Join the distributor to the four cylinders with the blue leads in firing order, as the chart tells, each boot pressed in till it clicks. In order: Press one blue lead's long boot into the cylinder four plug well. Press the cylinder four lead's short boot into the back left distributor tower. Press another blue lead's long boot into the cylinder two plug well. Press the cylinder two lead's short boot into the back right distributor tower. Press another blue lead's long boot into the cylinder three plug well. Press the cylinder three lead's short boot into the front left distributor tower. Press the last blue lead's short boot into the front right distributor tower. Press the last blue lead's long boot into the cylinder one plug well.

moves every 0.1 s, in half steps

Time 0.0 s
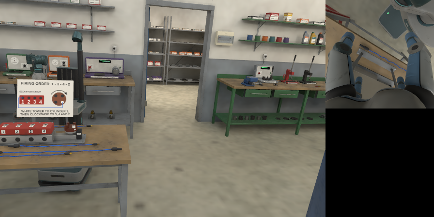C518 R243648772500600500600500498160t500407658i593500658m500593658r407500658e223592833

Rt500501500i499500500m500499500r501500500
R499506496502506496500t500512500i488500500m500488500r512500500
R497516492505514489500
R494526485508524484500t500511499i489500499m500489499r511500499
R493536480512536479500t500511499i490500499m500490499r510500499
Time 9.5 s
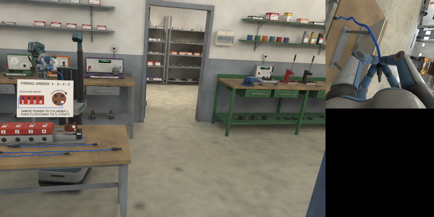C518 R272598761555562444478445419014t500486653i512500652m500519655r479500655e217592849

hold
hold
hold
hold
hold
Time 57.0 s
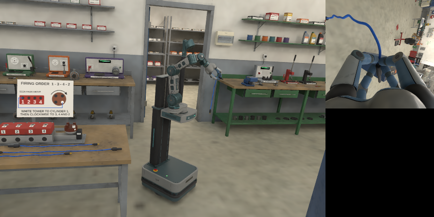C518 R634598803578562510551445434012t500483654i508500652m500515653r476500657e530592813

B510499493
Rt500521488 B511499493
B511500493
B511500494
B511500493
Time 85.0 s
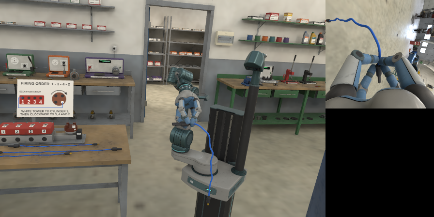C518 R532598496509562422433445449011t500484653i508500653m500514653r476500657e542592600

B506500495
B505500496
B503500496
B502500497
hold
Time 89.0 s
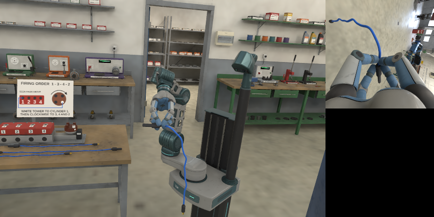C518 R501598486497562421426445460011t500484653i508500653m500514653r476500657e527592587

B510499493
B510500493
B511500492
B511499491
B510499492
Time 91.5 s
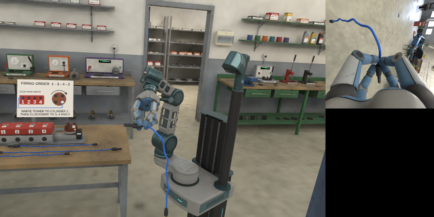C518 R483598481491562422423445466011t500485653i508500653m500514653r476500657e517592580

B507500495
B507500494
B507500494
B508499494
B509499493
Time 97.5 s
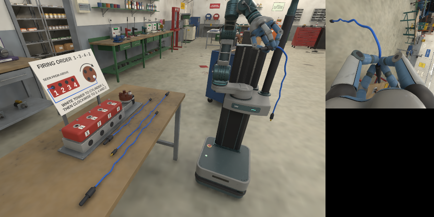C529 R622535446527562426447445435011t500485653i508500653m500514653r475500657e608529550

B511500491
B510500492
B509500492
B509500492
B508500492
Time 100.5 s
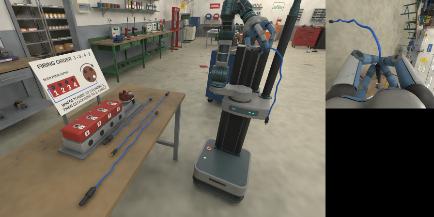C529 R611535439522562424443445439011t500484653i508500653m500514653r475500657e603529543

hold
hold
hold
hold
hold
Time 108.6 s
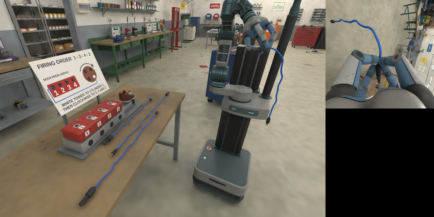C529 R611535439522562424443445439010t500485653i508500653m500514653r475500657e603529543

hold
hold
hold
hold
hold
hold
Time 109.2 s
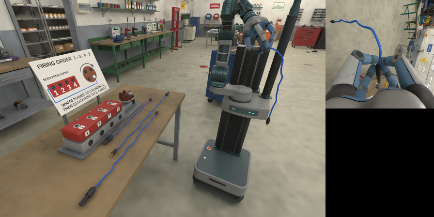C529 R611535439522562424443445439010t500485653i508500653m500514653r475500657e603529543

hold
hold
hold
hold
hold
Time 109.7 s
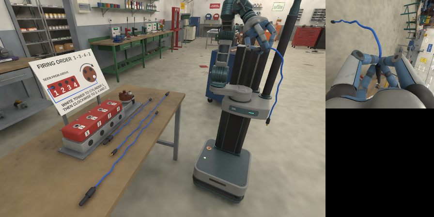C529 R611535439522562424443445439010t500485653i508500653m500514653r475500657e603529543

hold
hold
hold
hold
hold
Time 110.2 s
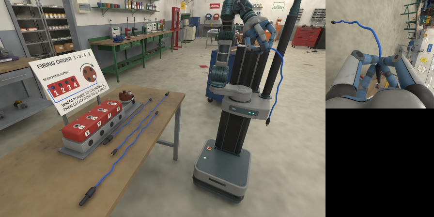C529 R611535439522562424443445439010t500485653i508500653m500514653r475500657e603529543

hold
hold
Rr541500472
hold
hold
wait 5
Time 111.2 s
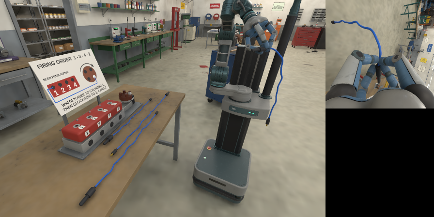C529 R611535439522562424443445439010t500485653i508500653m500514653r475500658e603529543

hold
hold
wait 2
R489500500500508496500
R476502501501518492500
R460502503502528486500
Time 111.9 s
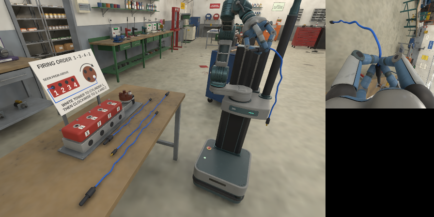C529 R609535438519561423438447442010t500485653i508500653m500514653r475500658e604529544

R446504504502538479500
R433504505500548474500
R423504508499556471500
R417504514498562469500
R413506517498564467500
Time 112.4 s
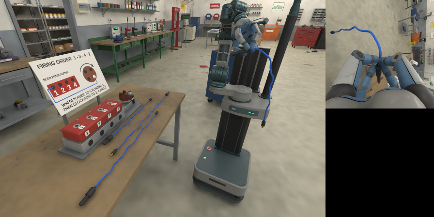C529 R591536440499559419409466476010t500485653i508500653m500514653r475500658e608531551

R413506523496564468500
R415504528494564467500
R416504533489564468500e504524512
R417504535489562468500
R417506540488562467500
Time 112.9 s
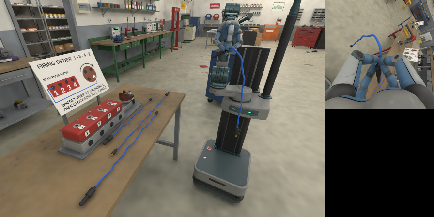C529 R568538446473559424405496531010t500485653i508500653m500514653r475500658e610535554

R420504543487564469500
R425504547484564470500
R429504547482562469500
R431506554482562469500
R432506557482562471500
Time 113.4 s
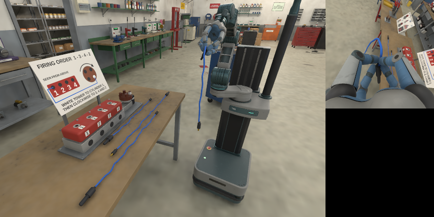C529 R548539459451561437439528574010t500485653i508500653m500514653r475500657e615538550

R437506554479562472500
R442504558478564474500
R447504563476564475500
R453504558476562475500
R454504561475562477500
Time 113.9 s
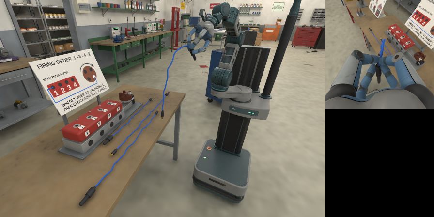C529 R534541474437564456495553585010t500485653i509500653m500514653r475500658e619537543

R457504564472562478500
R462504562471562480500
R465504566471564482500
R470504563471562482500
R475504561470562484500t500520488
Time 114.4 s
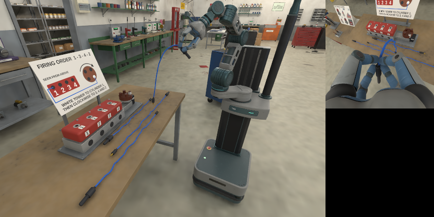C529 R524543491431569476548568556010t500485653i509500653m500514653r475500657e619534535

R477504562469562485500
R482506562471562486500
R485506559471562486500
R488504556470560488500
R491504548473554491500
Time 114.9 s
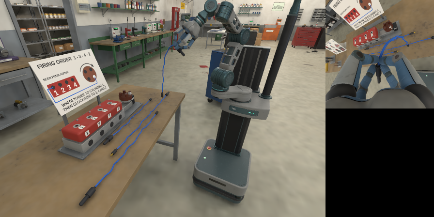C529 R519544507433574494574567501010t500485653i509500654m500514653r475500658e616532527

R494504541479546494500
R497502529484534496500
R497502518490522498500
R497502512494512498500
R500500504
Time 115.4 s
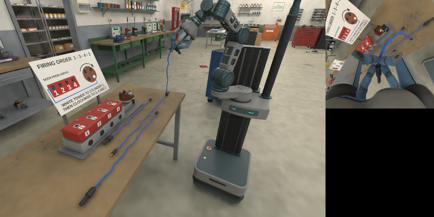C529 R518545515436577502573562472010t500485653i510500654m500514653r475500658e614530523

hold
R500500500502500501500
hold
hold
hold
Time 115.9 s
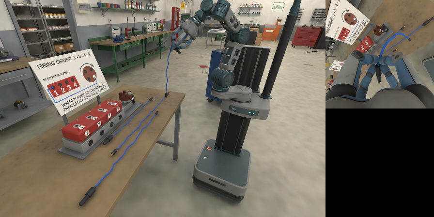C529 R518545515436577502573562472010t500485653i510500654m500514653r475500658e613530522

B501500500
B503500500
B504500500
B505500501
B506500501
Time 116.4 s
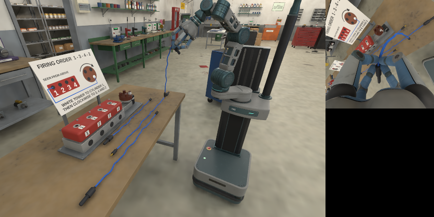C529 R518545513436577502573562472010t500485654i509500654m500514653r475500658e613530521

B508500501
B509500502
B509500502
B510500502
B510500501
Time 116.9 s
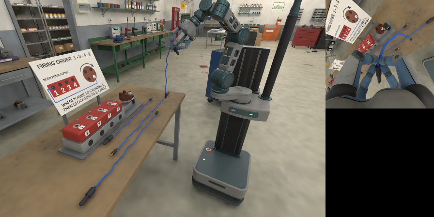C529 R515545509436577502573562472010t500484654i509500653m500514653r475500658e610530516

B510500501
B510500502
B510500502
B510500502
B509500501
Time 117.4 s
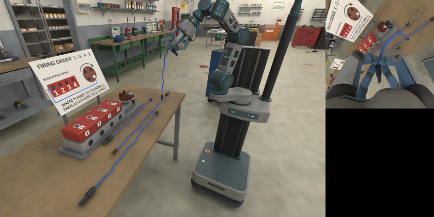C529 R513545503436577502573562472010t500484654i509500653m500514653r475500658e608530511

B508500501
B507500501
B506500501
B505500500
B503500500
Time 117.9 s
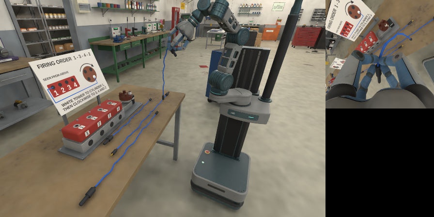C529 R511545499436577501574562473011t500484654i509500653m500514653r475500658e606530508

B502500500
hold
B501500500
B502500500
B504500501
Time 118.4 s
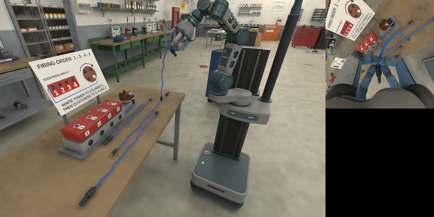C529 R511545499436577501574562473011t500484654i509500653m500514653r475500658e606530507

B506500501
B507500501
B508500501
B509500502
B509500502
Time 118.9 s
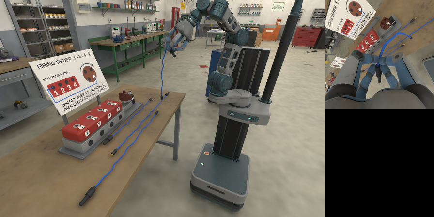C529 R509545495436577500574562473011t500484654i509500653m500514653r475500658e604530504

B510500502
B510500502
B510500501
B510500501
B510500501
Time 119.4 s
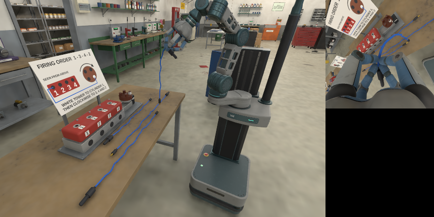C529 R507545489436577500574562473007t500484654i510500653m500510651r482500655e601530499

Rm500475482r533500476 B509500502
B508500502
B508500501
B507500501
B505500500
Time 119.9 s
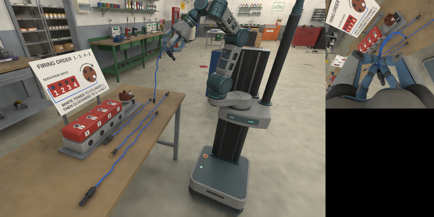C529 R505545484436577500574562474007t500484654i510500653m500510651r482500655e600530494

B503500500
hold
B501500500
B502500500
B503500500
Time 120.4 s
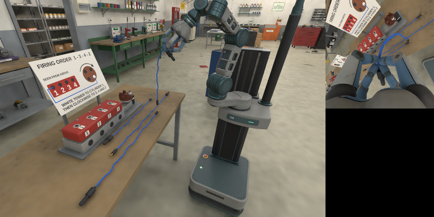C529 R504545483436577500574562474008t500484654i509500653m500510651r482500655e599530493

B504500501
B505500501
B507500501
B508500501
B509500502
